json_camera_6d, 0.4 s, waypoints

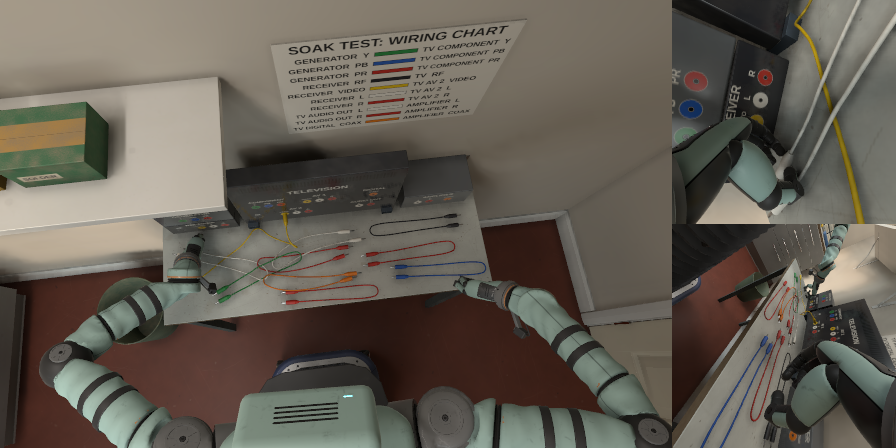R 332 145 1097, 7 -13 99, -98 -17 5, 8, tips 14 25 91, 15 54 92, 5 37 62. L -399 75 1246, -40 16 90, -22 94 -26, 9, tips 14 -24 90, 15 -55 91, 5 -36 62. Base. Camera 1218, 0 -28 -96
{"right": {"position": [0.332, 0.145, 1.097], "rotation": [-0.163, 0.976, 0.144, -0.984, -0.171, 0.049], "gripper": 0.008, "thumb": [0.014, 0.025, 0.091], "index": [0.015, 0.054, 0.092], "middle": [0.005, 0.037, 0.062]}, "left": {"position": [-0.399, 0.075, 1.246], "rotation": [0.892, 0.302, 0.337, -0.218, 0.939, -0.264], "gripper": 0.009, "thumb": [0.014, -0.024, 0.090], "index": [0.015, -0.055, 0.091], "middle": [0.005, -0.036, 0.062]}, "base": [0.000, 0.000, 0.000]}

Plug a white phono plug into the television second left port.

{"right": {"position": [0.331, 0.144, 1.097], "rotation": [-0.163, 0.976, 0.143, -0.984, -0.171, 0.049], "gripper": 0.008, "thumb": [0.015, 0.025, 0.091], "index": [0.015, 0.054, 0.092], "middle": [0.005, 0.037, 0.062]}, "left": {"position": [-0.400, 0.076, 1.248], "rotation": [0.891, 0.302, 0.338, -0.217, 0.939, -0.266], "gripper": 0.003, "thumb": [0.014, -0.028, 0.091], "index": [0.015, -0.050, 0.092], "middle": [0.006, -0.037, 0.062]}, "base": [0.000, 0.000, 0.000]}
